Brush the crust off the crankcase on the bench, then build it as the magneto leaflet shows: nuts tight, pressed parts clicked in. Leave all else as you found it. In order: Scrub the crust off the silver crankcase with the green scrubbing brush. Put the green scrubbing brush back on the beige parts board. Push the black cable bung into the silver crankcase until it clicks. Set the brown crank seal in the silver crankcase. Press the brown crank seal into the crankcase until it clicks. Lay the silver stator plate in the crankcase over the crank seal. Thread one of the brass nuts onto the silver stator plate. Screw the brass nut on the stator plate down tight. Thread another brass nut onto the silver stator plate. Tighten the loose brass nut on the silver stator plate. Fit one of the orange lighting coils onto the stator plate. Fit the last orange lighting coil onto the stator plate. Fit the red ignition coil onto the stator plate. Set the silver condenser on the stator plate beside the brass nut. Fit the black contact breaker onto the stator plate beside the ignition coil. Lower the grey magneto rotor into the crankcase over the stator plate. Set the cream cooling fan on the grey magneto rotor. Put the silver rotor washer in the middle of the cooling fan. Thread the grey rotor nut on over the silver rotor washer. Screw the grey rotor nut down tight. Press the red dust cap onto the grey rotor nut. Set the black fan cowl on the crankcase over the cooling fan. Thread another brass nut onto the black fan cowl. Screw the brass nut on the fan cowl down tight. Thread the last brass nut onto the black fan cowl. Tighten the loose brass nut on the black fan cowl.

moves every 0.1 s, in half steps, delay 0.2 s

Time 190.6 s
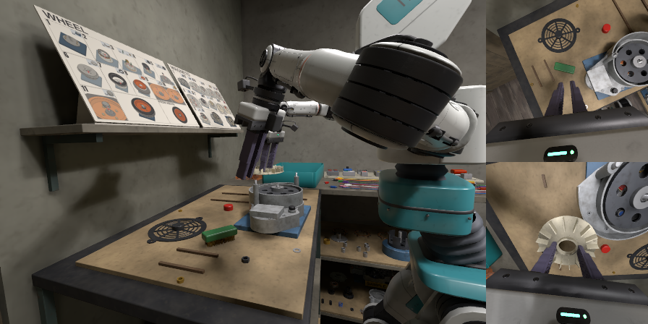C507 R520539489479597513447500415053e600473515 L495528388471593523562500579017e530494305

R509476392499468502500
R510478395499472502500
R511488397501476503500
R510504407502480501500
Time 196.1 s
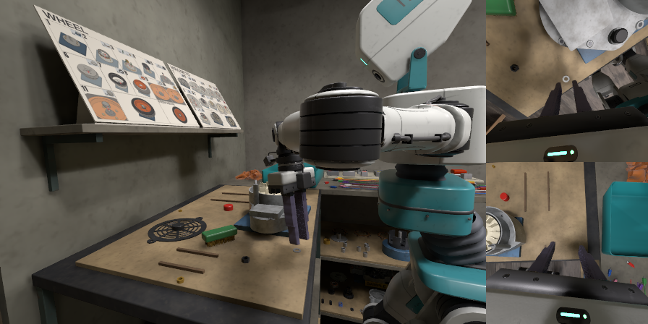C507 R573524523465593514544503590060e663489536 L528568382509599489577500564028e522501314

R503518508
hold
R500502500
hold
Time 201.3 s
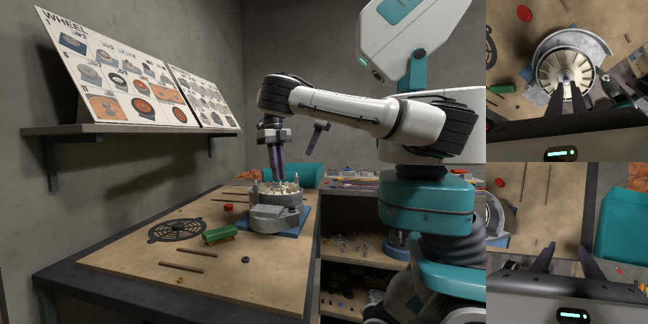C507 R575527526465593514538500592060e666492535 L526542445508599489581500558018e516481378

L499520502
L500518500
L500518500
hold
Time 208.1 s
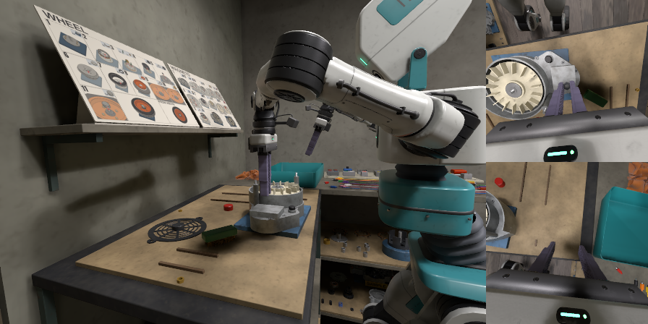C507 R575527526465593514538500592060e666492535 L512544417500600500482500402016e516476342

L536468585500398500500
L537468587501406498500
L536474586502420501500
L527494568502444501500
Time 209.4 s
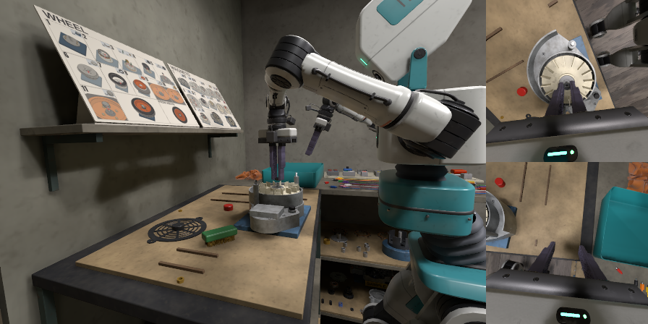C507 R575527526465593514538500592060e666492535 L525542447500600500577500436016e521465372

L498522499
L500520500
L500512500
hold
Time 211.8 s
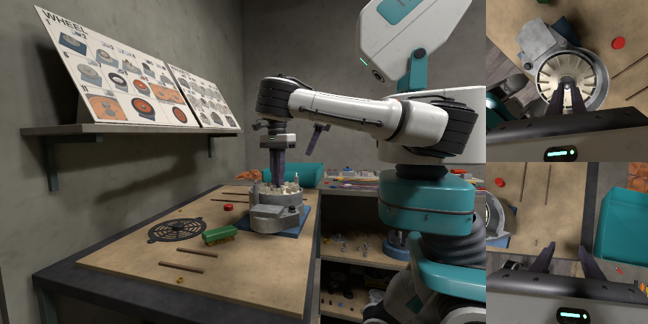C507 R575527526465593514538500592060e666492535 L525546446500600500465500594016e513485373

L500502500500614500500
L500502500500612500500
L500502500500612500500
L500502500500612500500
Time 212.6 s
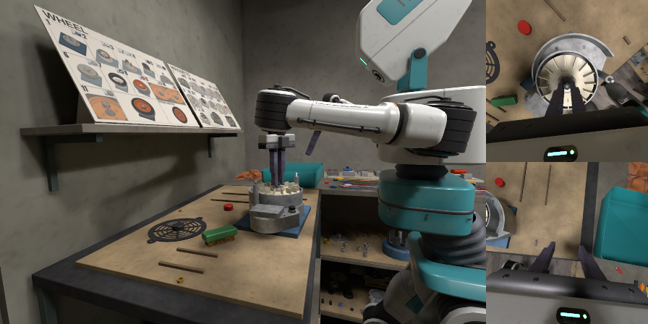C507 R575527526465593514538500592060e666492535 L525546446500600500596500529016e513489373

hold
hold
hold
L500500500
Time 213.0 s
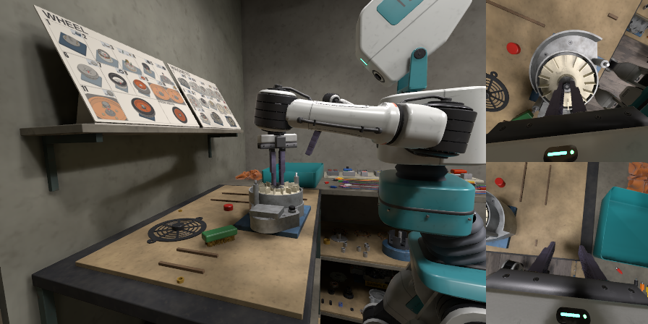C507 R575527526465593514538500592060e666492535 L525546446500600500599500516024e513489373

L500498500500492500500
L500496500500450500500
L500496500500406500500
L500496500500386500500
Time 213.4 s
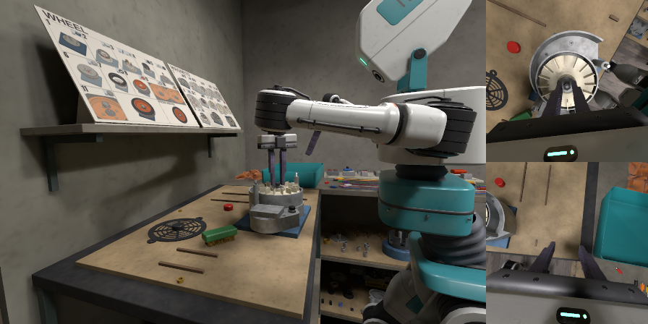C507 R575527526465593514538500592060e666492535 L525546447500600500595500532024e513489373

L498498499500382500500
L500498500500382500500
L500500500500382500500
L500500500500382500500e503482497
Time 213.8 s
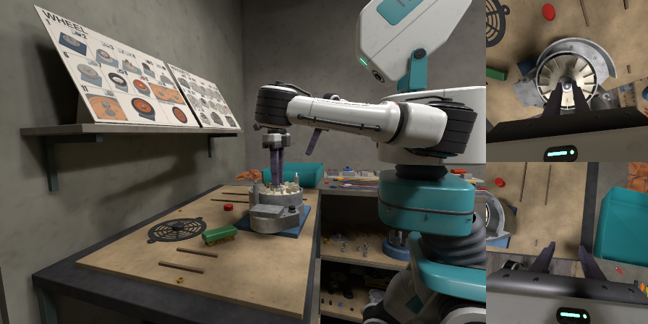C507 R575527526465593514538500592060e666492535 L525545446500600500525500597024e513487373

L500500500500382500500
L500500500500382500500
L500500500500384500500
L500500500500384500500
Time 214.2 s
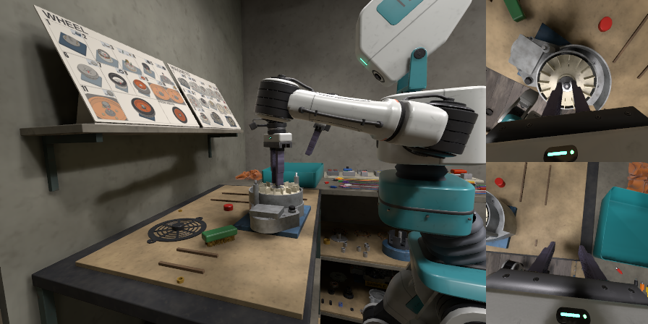C507 R575527526465593514538500592060e666492535 L525546446500600499449500586024e514483373

L502500501500382500500e505480493
L502500501502382501500
L500500500500382500500
L498500499500382500500
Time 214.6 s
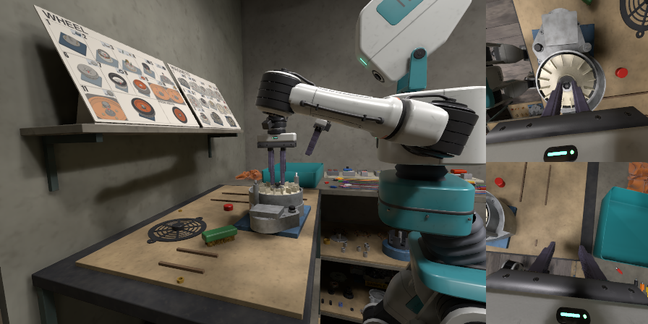C507 R575527526465593514538500592060e666492535 L525546447500600500401500515024e515480372

L500500500500382500500
L502500501500382500500e508476497
L500500500500382500500
L500500500500384500500
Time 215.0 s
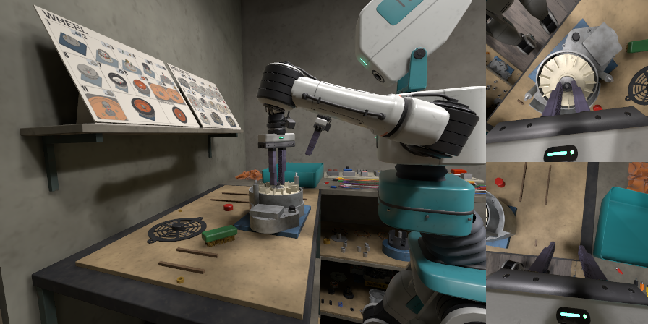C507 R575527526465593514538500592060e666492535 L525546447500600500435500424024e516476372

L500500500500384500500
L500500500500382500500
L500502500500384500500
L500502500500400500500
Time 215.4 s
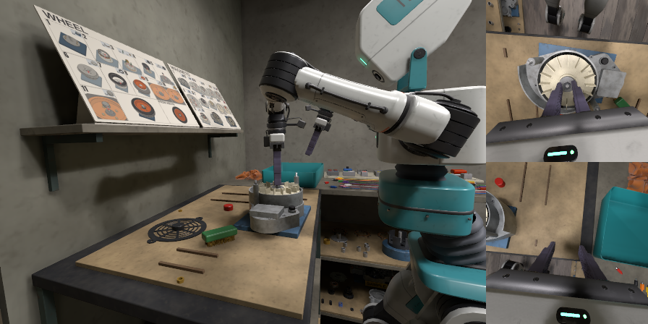C507 R575527526465593514538500592060e666492535 L525546447500600500519500402024e518472372

L500502500500420500476e512478502
L500502500500454500500
hold
L500500500500498500500
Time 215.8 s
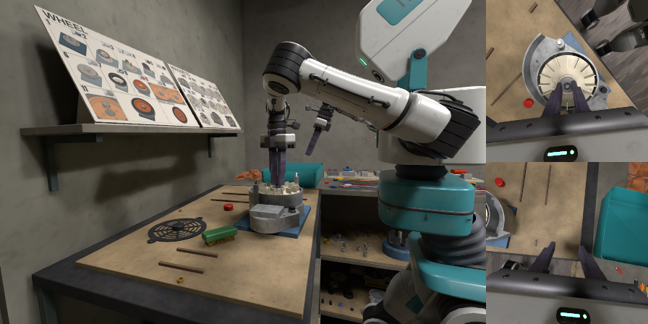C507 R575527526465593514538500592060e666492535 L525546447500600500563500422024e520468372

hold
hold
L500500500500508500500
L500500500500550500500
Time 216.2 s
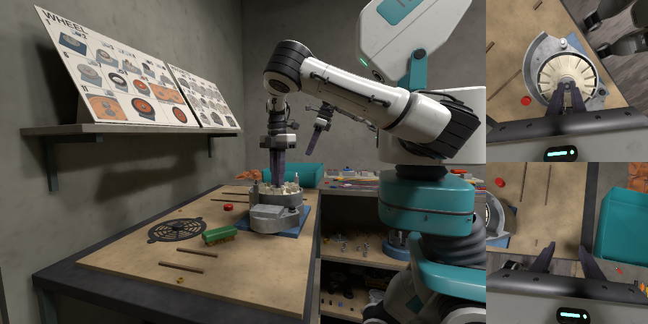C507 R575527526465593514538500592060e666492535 L525546446500600500563500422016e520468372

L500500500500596500500
L500500500500614500500
L500500500500616500500
L500500500500618500500
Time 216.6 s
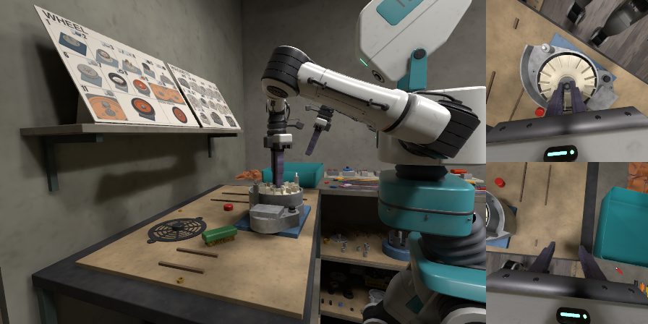C507 R575527526465593514538500592060e666492535 L525546446500600500498500400016e518472372

L500500500500618500500
L500500500500618500500e494516500
L500500500500618500500
L500500500500618500500
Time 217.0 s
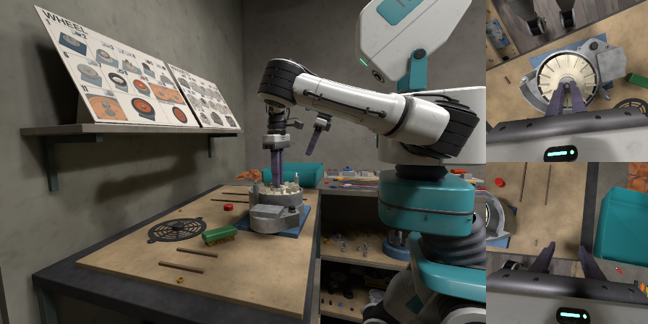C507 R575527526465593514538500592060e666492535 L525546446500600500420500440016e516476372

L500500500500618500500
L500500500500618500500
L500500500500618500500e497512503
L500500500500616500500
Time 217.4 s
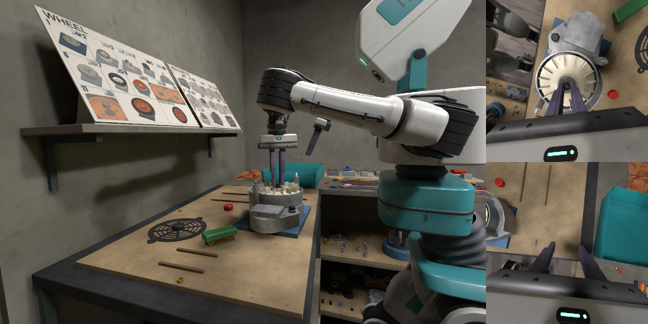C507 R575527526465593514538500592060e666492535 L525546446500600500401500514016e514481372

L500500500500616500500
L500500500500618500500
L500500500500618500500
L500500500500618500500
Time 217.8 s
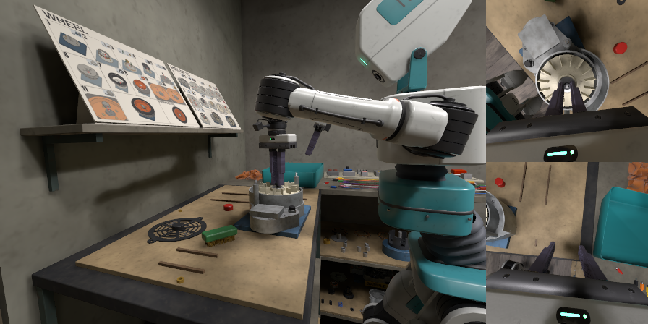C507 R575527526465593514538500592060e666492535 L525546446500600500449500586016e513484372

L500500500500618500500e500506506
L500500500500618500500
L500500500500618500500
L500500500500618500500
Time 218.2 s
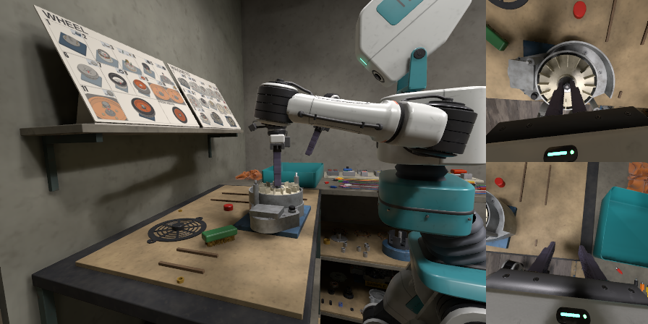C507 R575527526465593514538500592060e666492535 L525546446500600500535500594016e513487373

L500500500500616500500
L500500500500600500500
L500500500500580500510
L500500500500546500508
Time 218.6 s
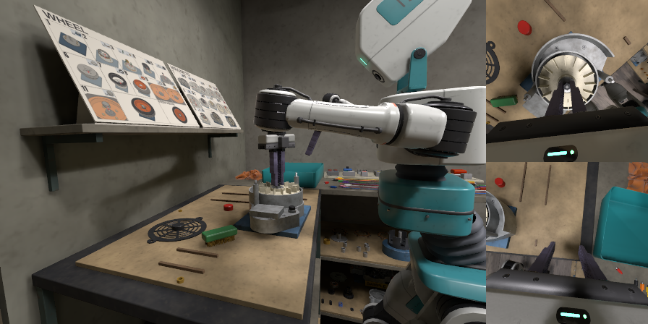C507 R575527526465593514538500592060e666492535 L525546446500600500596500529016e512490373

L500500500500516500500
hold
hold
hold
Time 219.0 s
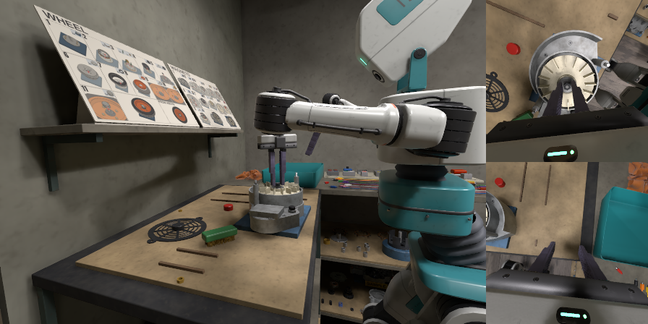C507 R575527526465593514538500592060e666492535 L525546446500600500599500515024e512490373

hold
hold
L500498500500450500500e502488501
L500496500500400500500
L500496500500384500500
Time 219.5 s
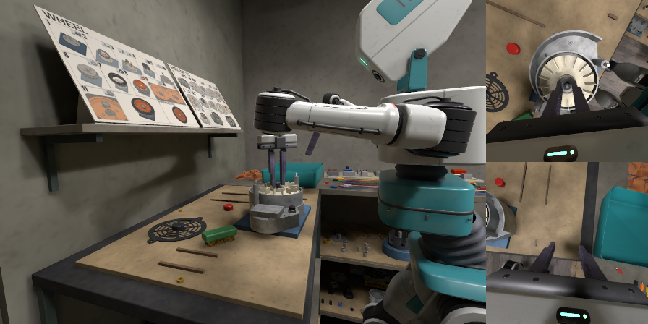C507 R575527526465593514538500592060e666492535 L525546447500600500595500530024e513489373

L500498500500382500500
L500500500500382500500
L500500500500382500500e503482497
L500500500500382500500
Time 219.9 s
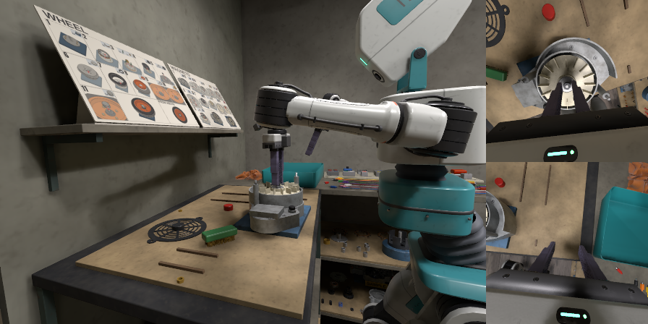C507 R575527526465593514538500592060e666492535 L525546446500600500536500593024e513487373

L500500500500382500500
L500500500500382500500
L500500500500382500500
L500500500500382500500e504482495
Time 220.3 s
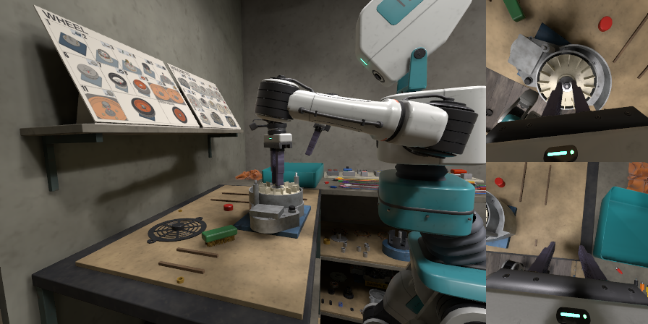C507 R575527526465593514538500592060e666492535 L525546446500600499449500586024e514484373

L500500500500384500500
L500498500502384501500
L500500500502382501500
L500500500500382500500
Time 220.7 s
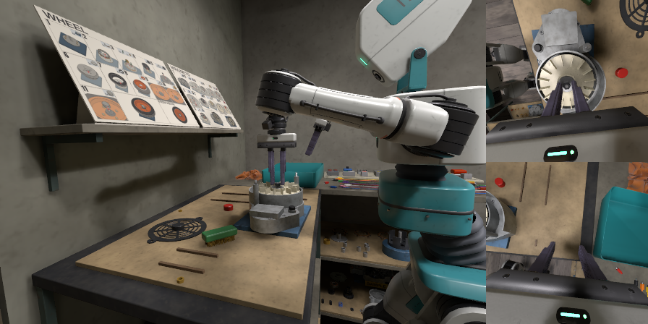C507 R575527526465593514538500592060e666492535 L525546446500600500401500515024e514480372

L500500500500382500500e507478498
L500500500500382500500
L500500500500382500500
L500500500500382500500
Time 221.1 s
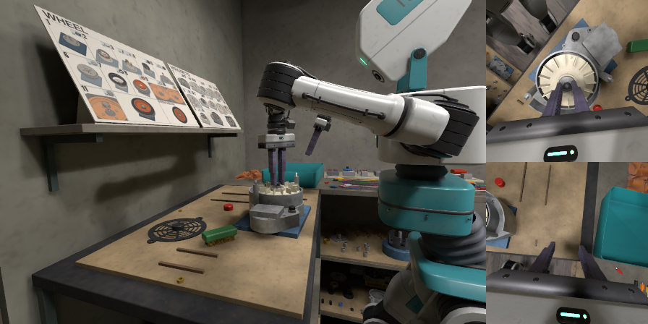C507 R575527526465593514538500592060e666492535 L525546446500600500427500432024e516476372

L500500500500382500500
L500500500500384500500e511474500
L500502500500386500500
L500502500500400500500
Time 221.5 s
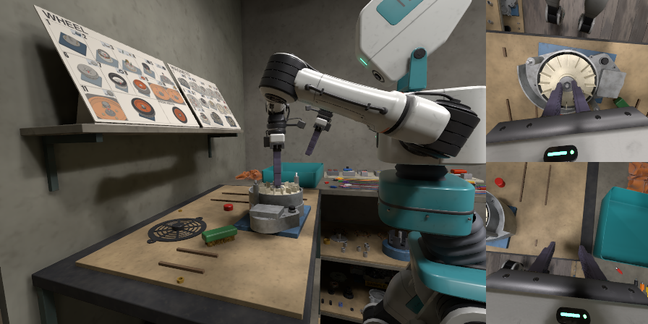C507 R575527526465593514538500592060e666492535 L525546446500600500508500400024e518472372

L500502500500420500476
L500502500500454500500
L500502500500484500500
hold
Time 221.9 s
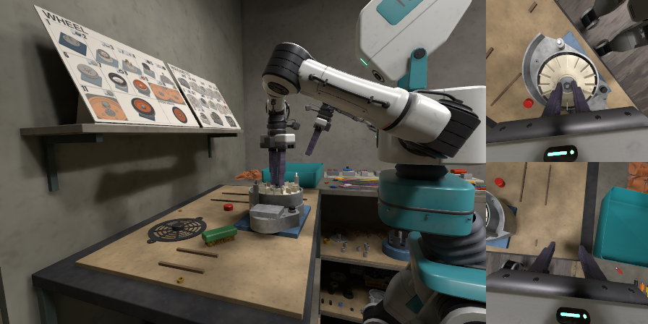C507 R575527526465593514538500592060e666492535 L525546446500600500562500422024e519468372

hold
hold
L500500500500508500500
L500500500500550500500
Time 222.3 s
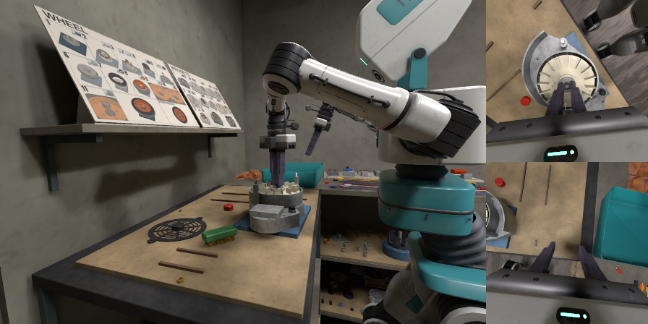C507 R575527526465593514538500592060e666492535 L525547446500600500563500422016e519468372

L500500500500596500500
L500500500500614500500
L500500500500616500500
L500500500500618500500e494516500
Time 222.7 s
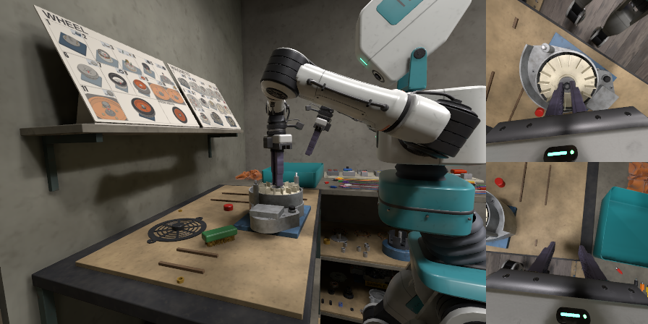C507 R575527526465593514538500592060e666492535 L525547446500600500498500400016e517472372

L500500500500618500500
L500500500500618500500
L500500500500618500500
L500500500500618500500
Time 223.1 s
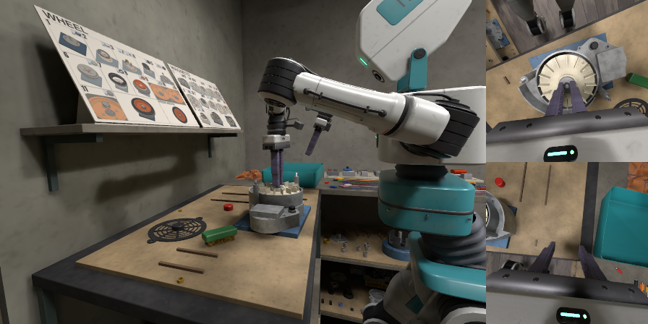C507 R575527526465593514538500592060e666492535 L525547446500600500420500440016e516477372

L500500500500618500500
L500500500500618500500e496512499
L500500500500616500500
L500500500500616500500
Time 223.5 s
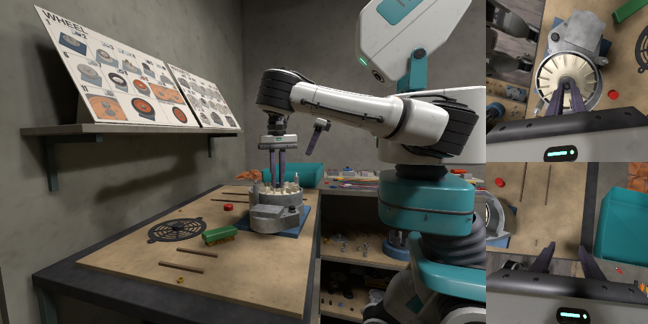C507 R575527526465593514538500592060e666492535 L525547446500600500401500514016e514481372

L500500500500618500500
L500500500500618500500
L500500500500618500500
L500500500500618500500e499508504
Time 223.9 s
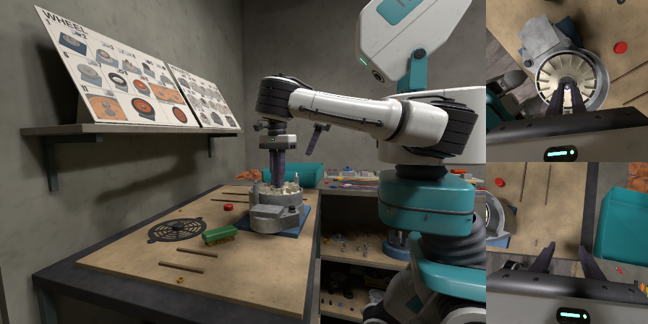C507 R575527526465593514538500592060e666492535 L525547446500600500459500591016e513484372

L500500500500618500500
L500500500500618500500
L500500500500618500500
L500500500499618502500
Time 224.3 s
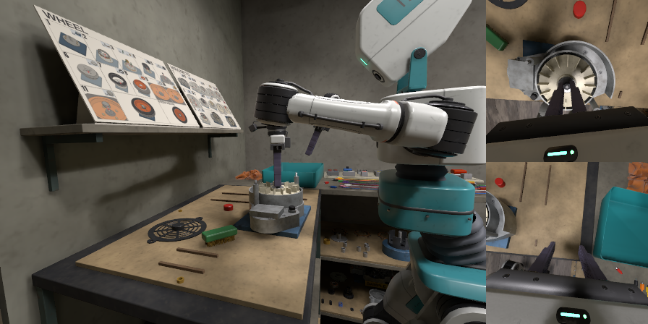C507 R575527526465593514538500592060e666492535 L525547446500600500536500593016e513487373

L500500500499616502500
L500500500500600500500e500500500
L500500500500580500510
L500498500500546500508
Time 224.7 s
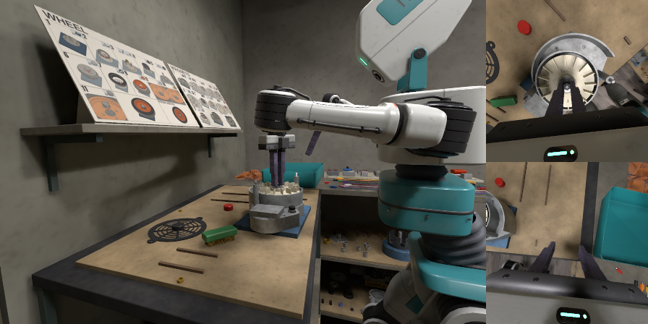C507 R575527526465593514538500592060e666492535 L525547446500600500593500536016e512489373

L500498500500516500500
hold
L500500500
hold
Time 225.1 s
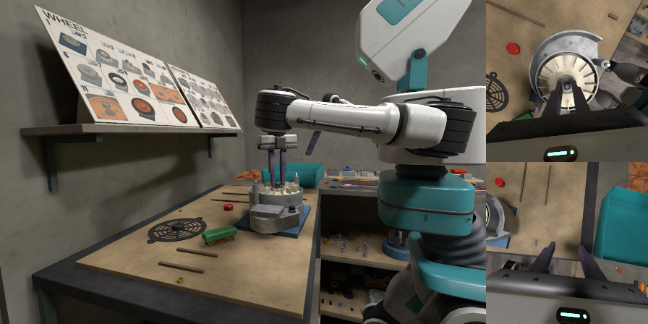C507 R575527526465593514538500592060e666492535 L525547446500600500599500515024e512489373

L500500500500492500500
L500498500500450500500
L500498500500406500500
L500498500500386500500
L500498500500382500500
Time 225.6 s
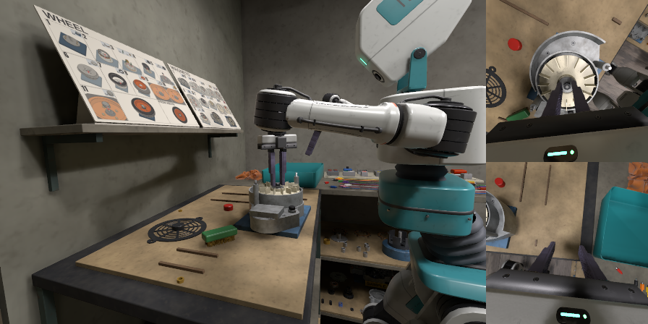C507 R575527526465593514538500592060e666492535 L525546446500600500591500541024e513488373

L500498500500382500500
L500500500500382500500
L500500500501382498500e503482497
L500500500501382498500
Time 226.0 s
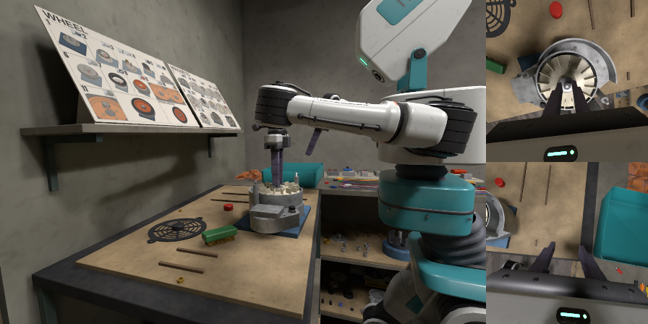C507 R575527526465593514538500592060e666492535 L525546446500600500526500597024e513486373

L500498500500382500500
L500500500500382500500
L500500500500382500500
L500500500500382500500
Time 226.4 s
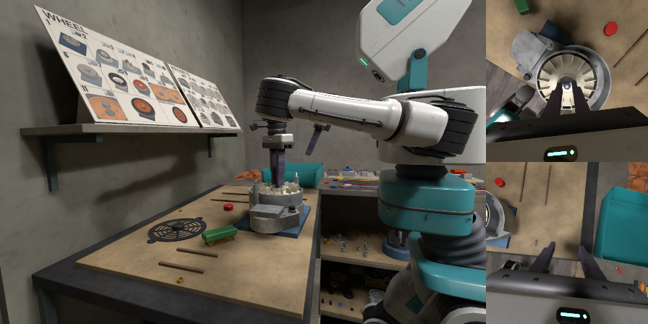C507 R575527526465593514538500592060e666492535 L525546446500600500432500573024e514483372

L500500500500382500500e505480498
L500500500500382500500
L502500501502384501500
L500500500500384500500
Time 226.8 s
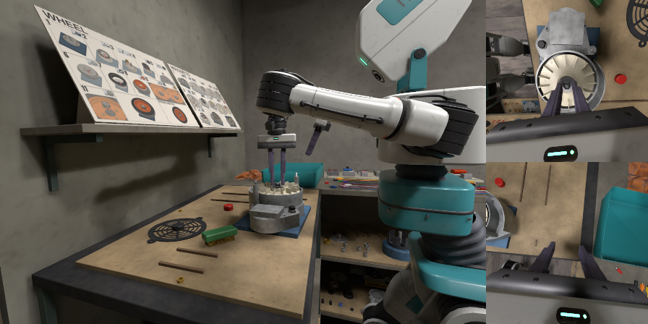C507 R575527526465593514538500592060e666492535 L525546446500600500400500492024e515479372

L498500499500382500500
L499500502500382500500e509476499
L500500500500382500500
L500498500500382500500
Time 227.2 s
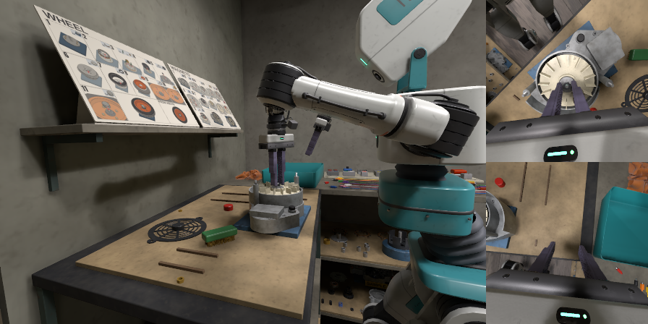C507 R575527526465593514538500592060e666492535 L525546447500600500444500417024e516475372

L500500500500382500500
L500502500500386500500
L500502500500400500500
L502504501500420500476
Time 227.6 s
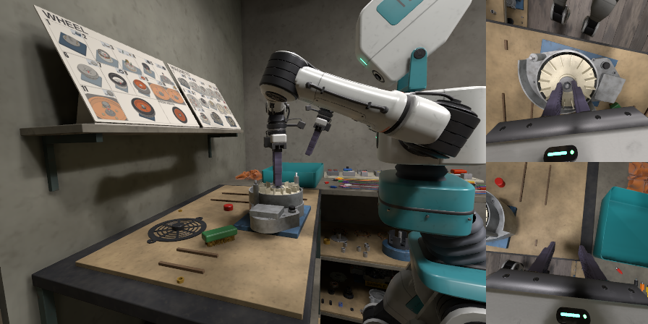C507 R575527526465593514538500592060e666492535 L525546447500600500529500404024e518471372

L500502500500454500500e507486503
hold
L500500500500498500500
hold
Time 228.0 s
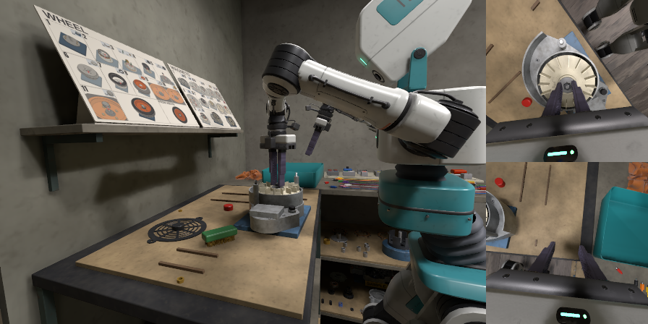C507 R575527526465593514538500592060e666492535 L525547446500600500563500422017e519468372

hold
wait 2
L500500500500550500500
L500500500500600500500
L500500500500616500500
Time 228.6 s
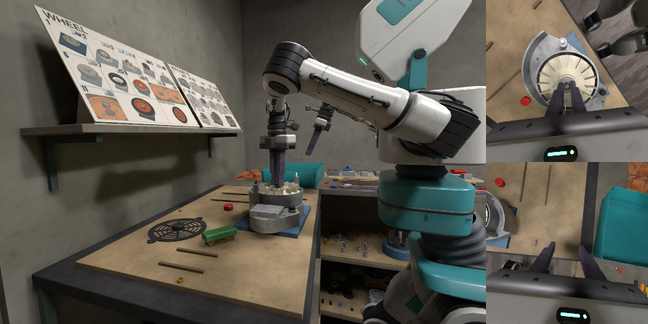C507 R575527526465593514538500592060e666492535 L525547446500600500541500409016e519469372

L500500500500618500500
L500500500500618500500
L500500500500618500500e494516500
L500500500500618500500
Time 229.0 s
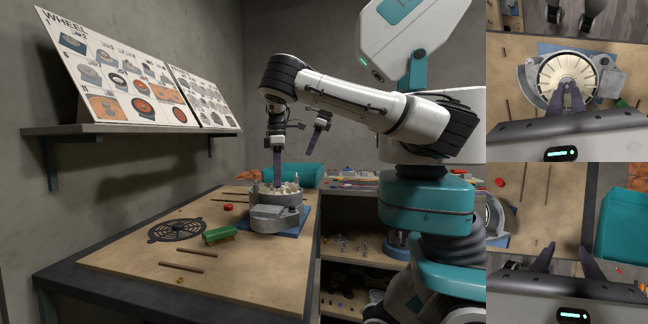C507 R575527526465593514538500592060e666492535 L525547446500600500454500411016e516475372

L500500500500616500500
L500500500500616500500
L500500500500618500500
L500500500500618500500
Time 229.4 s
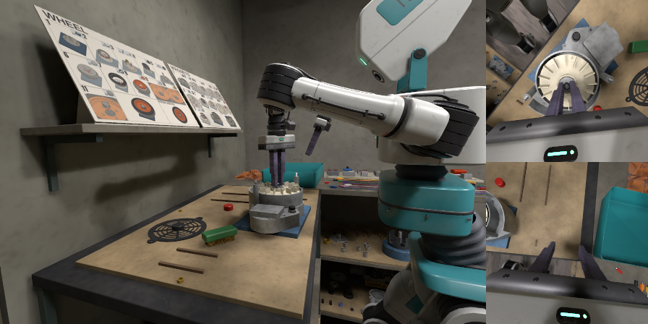C507 R575527526465593514538500592060e666492535 L525547446500600500402500480016e515479372

L500500500500618500500e497510501
L500500500500618500500
L500500500500618500500
L500500500500618500500
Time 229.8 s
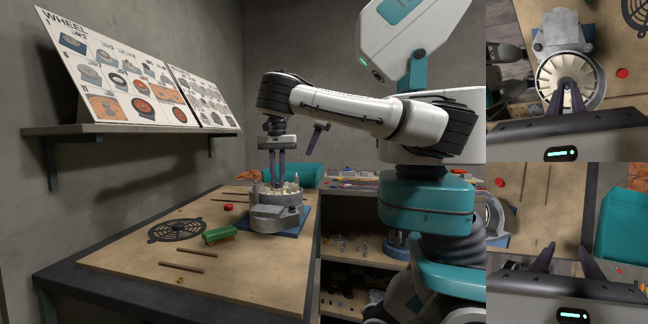C507 R575527526465593514538500592060e666492535 L525547446500600500423500564016e514482372

L500500500500618500500
L500500500500618500500
L500500500500618500500e499508504
L500500500500618500500
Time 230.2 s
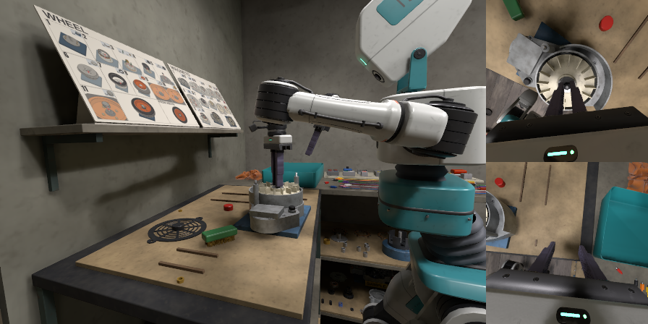C507 R575527526465593514538500592060e666492535 L525547446500600500492500600016e513486373

L500500500500618500500
L500500500500618500500
L500500500500614500500
L500500500500600500500
